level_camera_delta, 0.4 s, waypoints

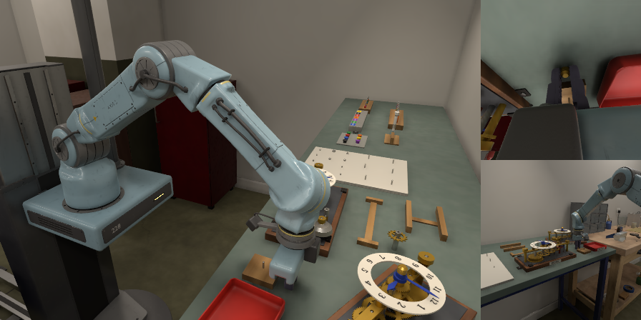R 98 447 451, 0 100 -1, -43 -1 -90, 13. Base. Camera 461, 0 41 91, 100 0 0

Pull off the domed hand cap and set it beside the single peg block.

R500501500500500500515
